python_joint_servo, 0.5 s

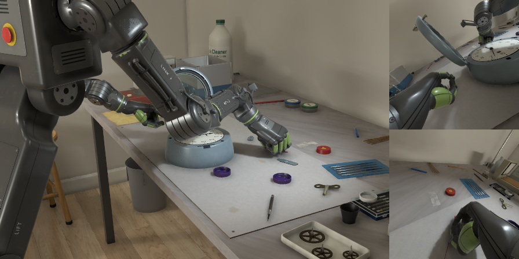R joints 26 18 -24 68 -15 -75 107, 574 -333 -2, 33 6 -94, 17 -99 0, 0, tips 17 39 106, 19 51 108, 7 43 67, -10 41 60, -21 40 55. L joints 38 40 -80 99 2 -24 68, 449 43 26, 15 -34 -93, -83 47 -31, 0, tips 33 -78 94, 29 -110 122, 5 -40 64, -10 -38 59, -22 -37 54. Torso joints 470. Base. Camera -638 -989 554, 74 59 -33, 61 -79 -4
right.servo_j([0.455, 0.306, -0.413, 1.192, -0.256, -1.308, 1.873])
right.gripper.move(0.000)
right.move_thumb(0.017, 0.039, 0.106)
right.move_index(0.019, 0.051, 0.108)
right.move_middle(0.007, 0.043, 0.067)
right.move_ring(-0.010, 0.041, 0.060)
right.move_little(-0.021, 0.040, 0.055)
left.servo_j([0.657, 0.698, -1.401, 1.725, 0.028, -0.426, 1.188])
left.gripper.move(0.000)
left.move_thumb(0.033, -0.078, 0.094)
left.move_index(0.029, -0.110, 0.122)
left.move_middle(0.005, -0.040, 0.064)
left.move_ring(-0.010, -0.038, 0.059)
left.move_little(-0.022, -0.037, 0.054)
torso.move(0.470)
base.move(0.000, 0.000, 0.000)

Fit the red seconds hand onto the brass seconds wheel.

right.servo_j([0.455, 0.314, -0.404, 1.231, -0.248, -1.340, 1.854])
right.move_thumb(0.017, 0.041, 0.105)
right.move_index(0.020, 0.049, 0.106)
left.move_middle(0.005, -0.039, 0.065)
left.move_little(-0.022, -0.037, 0.055)
